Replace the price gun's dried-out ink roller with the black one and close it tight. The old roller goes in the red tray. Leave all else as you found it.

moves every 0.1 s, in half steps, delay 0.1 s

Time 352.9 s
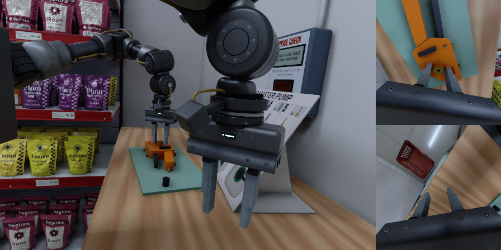C512 R520546318500600500414500551042e472464281 L483560451500600500406500535033e436468483

L498500499500526500500
L500500500500466500500
L500500500500418500500e499504502
L500500500500390500500
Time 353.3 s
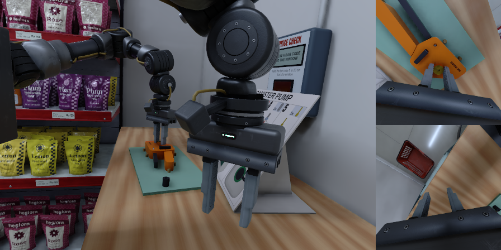C512 R520546318500600500414500551042e472464281 L483560451500600500417500556024e435468482

L500500500500384500500
L500500500500384500500
L500500500500384500500e499504504
L500500500500384500500
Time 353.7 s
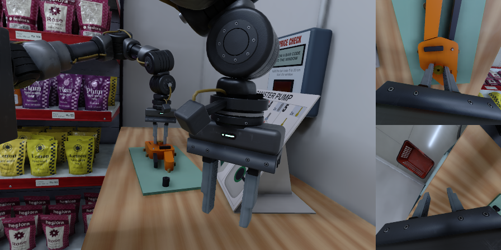C512 R520545318500600500414500551042e471464281 L483560451500600500404500474024e435470483

L501500498500384500500
L501500498500384500500
L500500500500384500500e499508504
L500500500500384500500
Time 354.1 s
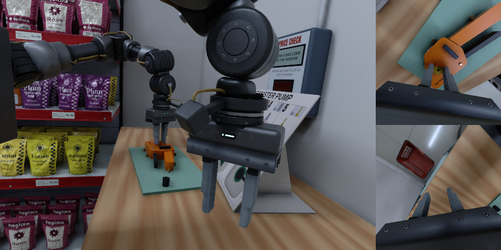C512 R520545318500600500414500551042e472464281 L483560451500600500442500418024e436471484

L500500500500384500500
L500500500500384500500e502506501
L500500500500384500500
L500500500500384500500
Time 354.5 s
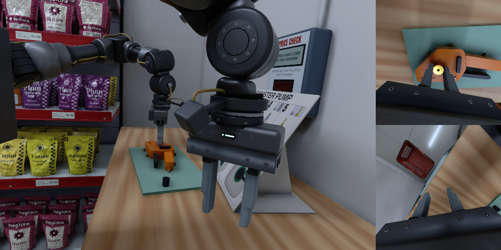C512 R520545318500600500414500551042e472464281 L483560451500600500527500404024e436473484

L500500500500384500500
L500500500500384500500e499504502
L500500500500384500500
L500500500500384500500e501496498
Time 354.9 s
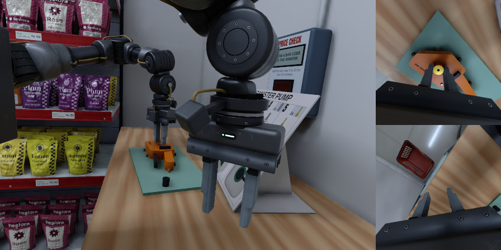C512 R520545318500600500414500551042e472464280 L483560451500600500582500443024e436475485

L500500500500384500500e501492496
L500500500500384500500
L500500500500386500500e500500500
L500500500500384500500
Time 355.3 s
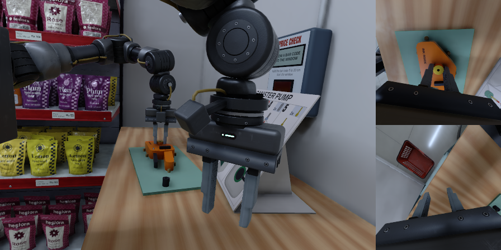C512 R520545318500600500414500551042e472464280 L483560451500600500598500518024e436474485

L500498500500384500500
L500496500500384500500e498494499
L500496500500386500500e499484496
L501494498500384500500
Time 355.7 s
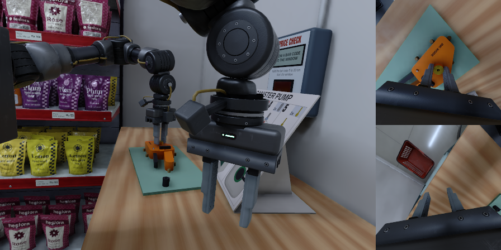C512 R520546318500600500414500551042e472464280 L483560451500600500556500583024e435474485

L499494498500384500500
L500496500498384499500e497504503
L500498500498392499500
L500498500498430499500
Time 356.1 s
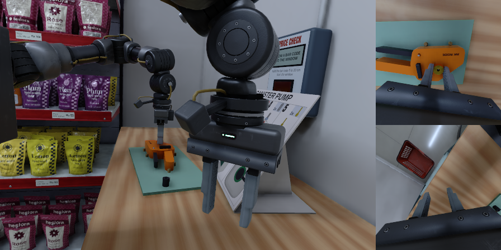C512 R520546318500600500414500551042e472464280 L483559451500600500480500598024e436474485

L499496498500468500500
hold
hold
L500498500
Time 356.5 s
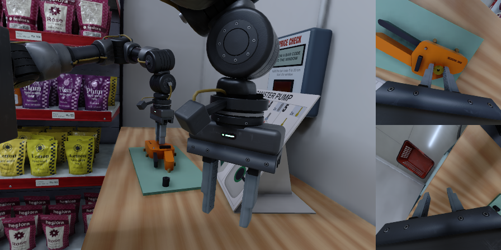C512 R520546318500600500414500551042e472464280 L483559451500600501451499587024e436474485

L500500500498502499510
L500504500498502499509
L498504499498526499500
L498502499500566500500
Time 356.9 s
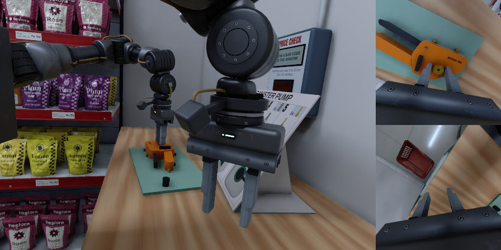C512 R520545318500600500414500551042e472464280 L483560451500600500453500588033e436474485

L500500500500600500500e499490498
L500500500500612500500
L500500500500614500500
L498500499500616500500e499492498
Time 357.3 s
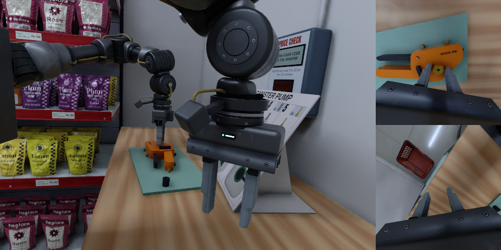C512 R520546318500600500414500551042e472464280 L483560451500600500516500599033e435473485

L500500500500616500500
L500498500500616500500
L498500499500614500500e501490496
L500500500500614500500
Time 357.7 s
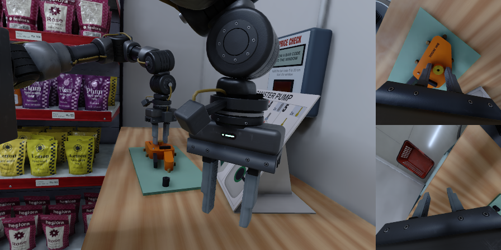C512 R520545318500600500414500551042e471464281 L483560451500600500587500550033e435472484

L501500498501614498500
L500498500501616498500e499490496
L500498500500616500500
L500500500500614500500
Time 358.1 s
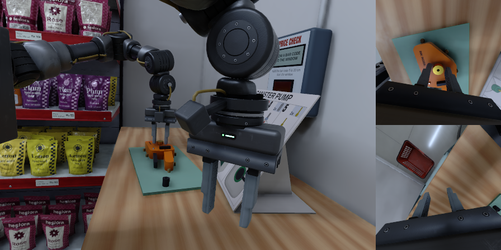C512 R520546318500600500414500551042e472464280 L483560451500600500599500483033e435470484

L500500500500614500500
L498500499500614500500e499490498
L498500499500616500500e500500500
L500498500501616498500
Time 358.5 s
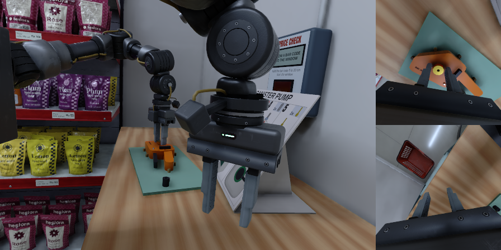C512 R520545318500600500414500551042e472464281 L483560451500600500558500419033e435469483

L500500500500614500500
L500500500500614500500
L500500500500614500500
L500498500500616500500
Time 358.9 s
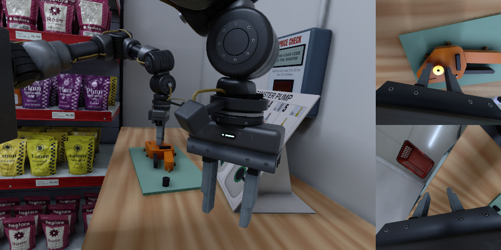C512 R520546318500600500414500551042e472464281 L483560451500600500484500401033e436469483

L500498500500616500500e499504502
L501500498500616500500
L500500500500614500500
L500500500500614500500
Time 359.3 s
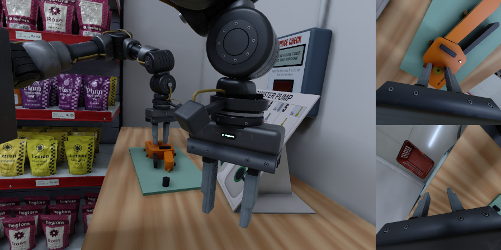C512 R520545318500600500414500551042e471464281 L483560451500600500413500450033e436469483

L498500499500614500500
L498500499500614500500
L500500500500616500500e499504504
L500500500500616500500
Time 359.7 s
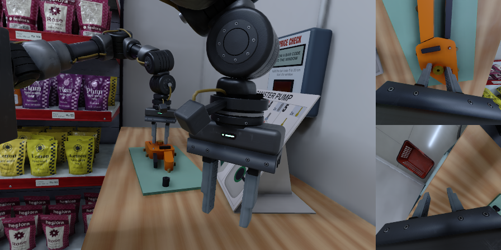C512 R520545318500600500414500551042e472464281 L483560451500600500403500526033e436469483

L500500500500592500488
L500500500500552500500
L500498500500496500500
L500498500500438500500
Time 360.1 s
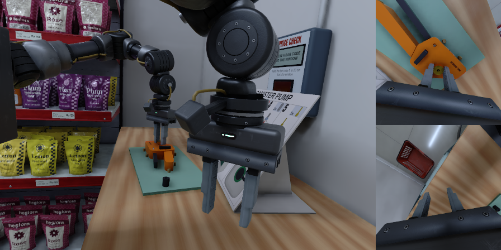C512 R520546318500600500414500551042e472464281 L483560451500600500422500563024e436469483

L500498500500400500500e499504502
L500498500500386500497
L499498498500384500497
L499498498500384500497
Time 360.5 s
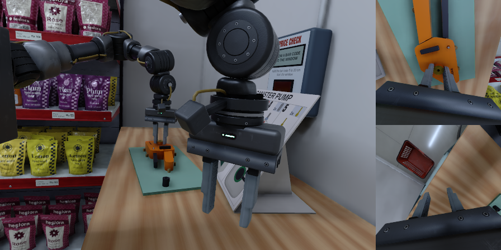C512 R520545318500600500414500551042e472464280 L483560451500600500400500493024e436471484

L500498500500384500497e499504502
L500500500500384500497
L500498500500384500497
L501498498500386500500
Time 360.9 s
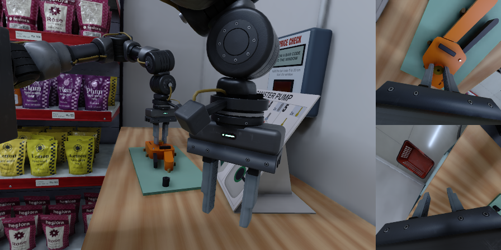C512 R520545318500600500414500551042e472464280 L483560451500600500428500431024e436472484

L500498500500386500500e499504502
L500498500500384500500
L498498499500384500500
L498498499500384500500
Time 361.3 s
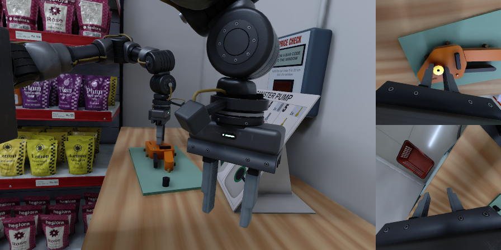C512 R520546318500600500414500551042e472464280 L483560451500600500498500400024e436473485

L500498500500386500500e499504502
L500498500500384500500e499486496
L501498498500384500500
L501498498500384500500e501494498
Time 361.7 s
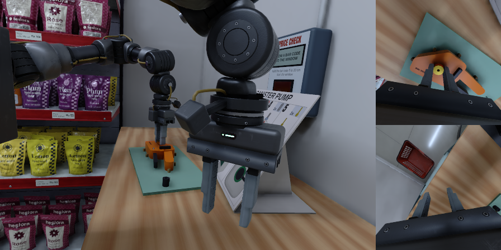C512 R520546318500600500414500551042e472464280 L483560451500600500569500428024e435474485

L500500500500384500500
L500498500500384500500
L498498499500384500500
L498498499500384500500e499492498
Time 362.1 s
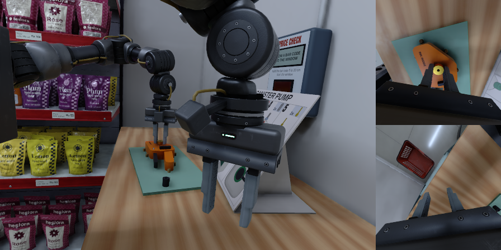C512 R520546318500600500414500551042e472464280 L483560451500600500600500498024e436474485

L500498500500384500500e500484494
L500498500500384500500
L500496500500384500500
L500494500500384500500e499502502
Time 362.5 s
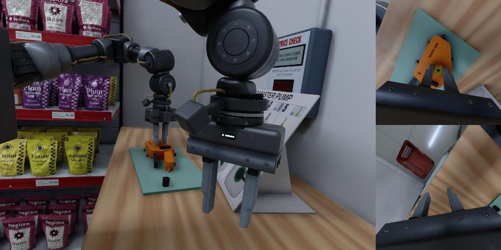C512 R520546318500600500414500551042e471464280 L483560451500600500564500577024e435474485

L500494500500384500500
L499494498500384500500e499488498
L499496498498386499500e497486497
L500496500498386499500
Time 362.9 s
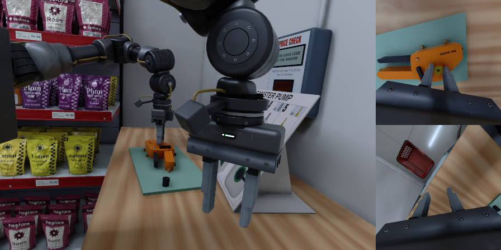C512 R520546318500600500414500551042e472464281 L483559451500600500500500600023e436474485

L500498500498408499500
L500498500500448500500
hold
hold
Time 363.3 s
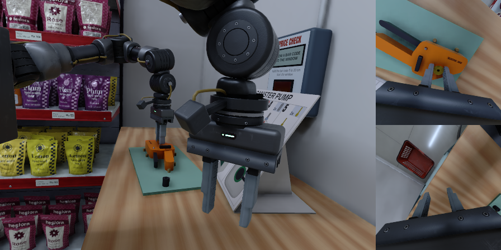C512 R520545318500600500414500551042e472464281 L483559451500600500451500587023e435473485

hold
L498502499500502500510
L498506499500510500500
L498504499500546500500
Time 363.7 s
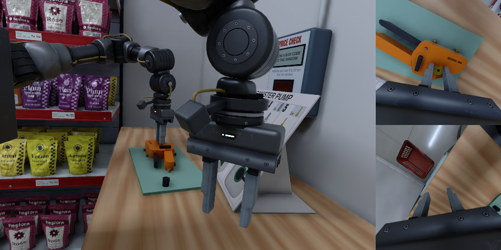C512 R520545318500600500414500551042e472464281 L483559451500600500452500588030e435473485

L500502500500586500500e501492496
L500500500500608500500
L500500500500614500500
L498500499500616500500e499488496
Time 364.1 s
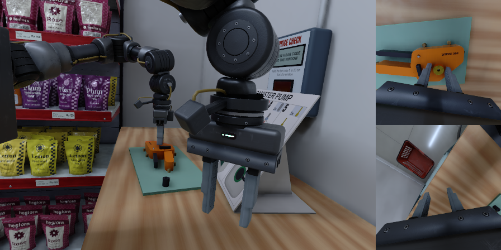C512 R520545318500600500414500551042e472464281 L483560451500600500506500600033e435473484

L500500500500616500500
L501498498500616500500
L501498498500614500500
L500498500500616500500e501490496
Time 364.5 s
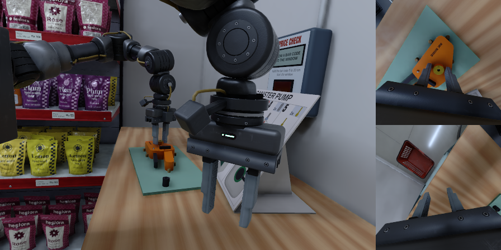C512 R520546318500600500414500551042e472464281 L483560451500600500575500566033e435471484

L500500500500614500500
L500500500500614500500
L500500500501616498500e499490496
L500500500501616498500
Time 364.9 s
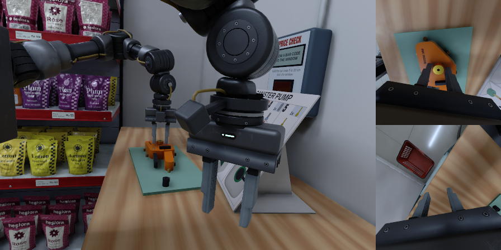C512 R520546318500600500414500551042e472464280 L483560451500600500600500494033e436470483

L498498499500614500500e500502500
L498500499500614500500
L500500500500616500500
L500500500500616500500
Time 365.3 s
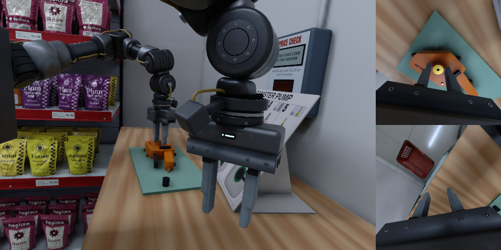C512 R520546318500600500414500551042e472464280 L483560451500600500558500419033e435469483

L500498500500616500500
L500500500501616498500
L500500500501614498500e499506502
L500500500500614500500
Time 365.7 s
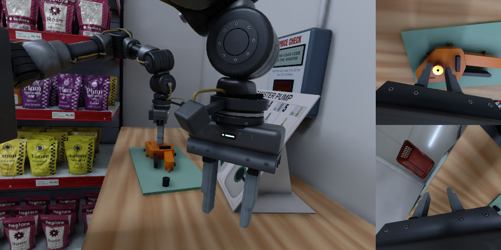C512 R520545318500600500414500551042e472464281 L483560451500600500493500400033e435469483

L500500500500614500500
L500498500500616500500
L498498499500616500500
L498500499500616500500
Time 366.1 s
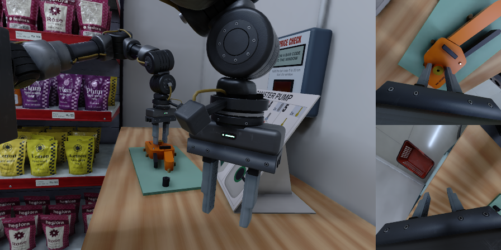C512 R520545318500600500414500551042e471464281 L483560451500600500425500434033e435469483

L500500500500616500500
L500500500500616500500
L500500500500614500500
L498500499500614500500
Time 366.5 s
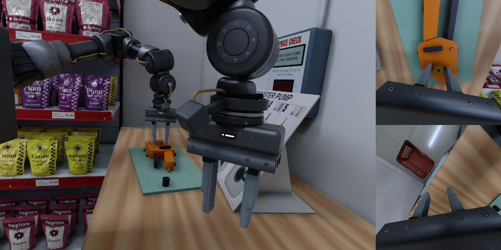C512 R520545318500600500414500551042e471464281 L483560451500600500400500507033e435468483

L500500500500608500487
L500498500500574500500
L500498500500526500500
L501500498500464500500
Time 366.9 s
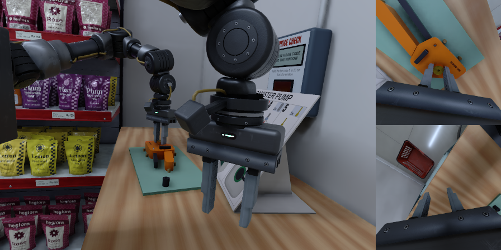C512 R520546318500600500414500551042e471464281 L483560451500600500422500563024e435468482

L501498498500416500500
L500498500500390500500e499506504
L500500500500384500500
L500500500500386500500
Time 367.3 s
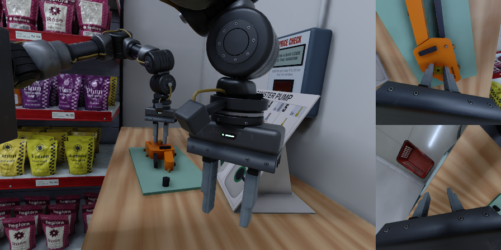C512 R520545318500600500414500551042e472464281 L483560451500600500400500503024e435469483

L498498499500384500500
L500498500500384500500e502506501
L500500500500384500500
L500500500500386500500
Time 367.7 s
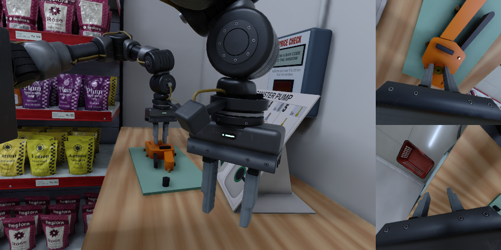C512 R520545318500600500414500551042e472464281 L483560451500600500421500438024e435471484

L498498499500384500500e499506502
L498498499500384500500
L501498498500384500500
L501498498500384500500
